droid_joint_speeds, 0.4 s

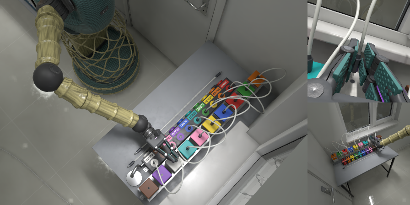R joints 123 33 23 93 -14 53 151, 1023 -358 209, 100 -5 2, -5 -100 0, 14. Torso joints 563. Base. Camera 1115 -548 1630, -23 22 -95, 74 67 -2

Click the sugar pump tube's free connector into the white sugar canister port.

[0.00, 0.01, -0.01, 0.00, -0.01, -0.01, -0.01, 1.00, 0.000, 0.000, 0.000, 0.000]
